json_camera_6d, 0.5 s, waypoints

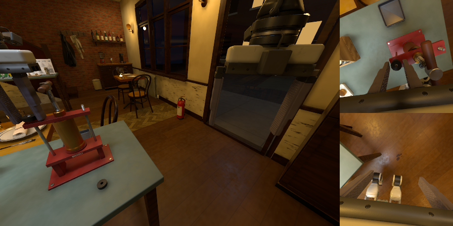R 178 27 279, 0 89 46, 96 13 -26, 128. L -397 11 319, 0 89 45, 91 -18 36, 38. Base. Head 17 27. Camera 395, 0 -89 -46
{"right": {"position": [0.178, 0.027, 0.279], "rotation": [0.290, -0.440, 0.850, 0.957, 0.133, -0.258], "gripper": 0.128}, "left": {"position": [-0.397, 0.011, 0.319], "rotation": [-0.404, -0.416, 0.815, 0.915, -0.183, 0.359], "gripper": 0.038}, "base": [0.000, 0.000, 0.000], "head": [0.294, 0.478]}

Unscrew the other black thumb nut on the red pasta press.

{"right": {"position": [0.178, 0.027, 0.279], "rotation": [0.290, -0.440, 0.850, 0.957, 0.133, -0.258], "gripper": 0.128}, "left": {"position": [-0.398, 0.011, 0.319], "rotation": [-0.018, -0.454, 0.891, 1.000, -0.009, 0.015], "gripper": 0.000}, "base": [0.000, 0.000, 0.000], "head": [0.294, 0.478]}
